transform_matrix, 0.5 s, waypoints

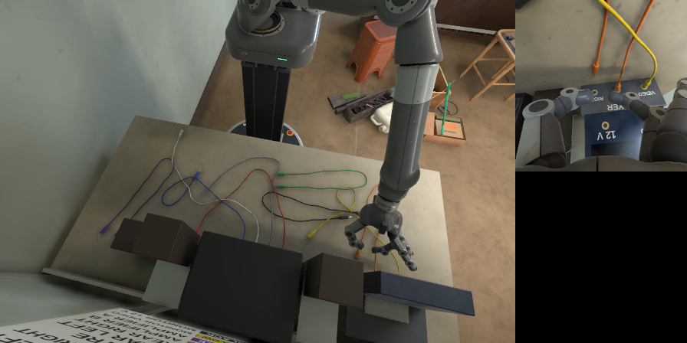R 638 476 69, 59 5 -81, 10 99 13, 22, tips 0 -24 158, 30 124 157, 0 22 160, -30 123 159. Base. Camera 817 158 863, -42 -10 -90, -22 98 0
matrix: -0.803 0.101 0.588 0.638 0.157 0.986 0.046 0.476 -0.575 0.129 -0.808 0.069; gripper: 0.022; thumb: 0.000 -0.024 0.158; index: 0.030 0.124 0.157; middle: 0.000 0.022 0.160; ring: -0.030 0.123 0.159
base: 0.000 0.000 0.000

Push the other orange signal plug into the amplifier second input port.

matrix: -0.804 0.101 0.586 0.643 0.157 0.987 0.045 0.473 -0.574 0.128 -0.809 0.065; thumb: 0.000 -0.024 0.157; index: 0.030 0.125 0.157; ring: -0.030 0.126 0.156
base: 0.000 0.000 -0.001
